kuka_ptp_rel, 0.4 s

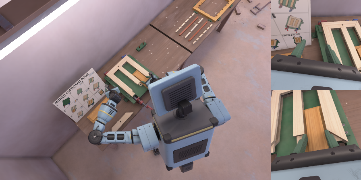R joints 109 13 -101 101 -145 61 76, 557 77 915, 65 36 -67, 49 -87 1, 54. L joints 109 79 -86 125 -134 64 64, 541 395 1005, 73 10 -67, 14 -99 0, 62. Torso joints 422. Base. Camera -65 327 2360, 36 -9 -93, -32 -95 -3

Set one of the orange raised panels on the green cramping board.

R: PTP_REL {A1 0.04, A2 -0.16, A3 0.10, A4 -0.43, A5 0.20, A6 -0.16, A7 -0.27}
R: GRIP(41.6)
